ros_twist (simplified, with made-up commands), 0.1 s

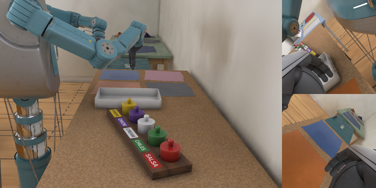R 520 47 142, 0 0 -100, 20 98 0, 45, tips 15 17 124, 21 76 126, 4 77 125. L 339 109 143, 0 0 -100, 20 98 0, 45, tips 15 -17 124, 21 -77 125, 4 -77 125. Base. Camera 145 -1292 458, 29 90 -32, 96 -29 3

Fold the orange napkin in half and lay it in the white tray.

right_twist: {linear: {x: 0.000, y: 0.000, z: 0.000}, angular: {x: 0.00, y: 0.00, z: 0.00}}
right_gripper: {position: 0.045}
right_thumb: {thumb_x: 0.000, thumb_y: 0.000, thumb_z: 0.000}
right_index: {index_x: 0.000, index_y: 0.000, index_z: 0.000}
right_middle: {middle_x: 0.000, middle_y: 0.000, middle_z: 0.000}
left_twist: {linear: {x: 0.000, y: 0.000, z: 0.000}, angular: {x: 0.00, y: 0.00, z: 0.00}}
left_gripper: {position: 0.045}
left_thumb: {thumb_x: 0.000, thumb_y: 0.000, thumb_z: 0.000}
left_index: {index_x: 0.000, index_y: 0.000, index_z: 0.000}
left_middle: {middle_x: 0.000, middle_y: 0.000, middle_z: 0.000}
cmd_vel: {linear: {x: 0.036, y: 0.207}, angular: {z: -0.20}}
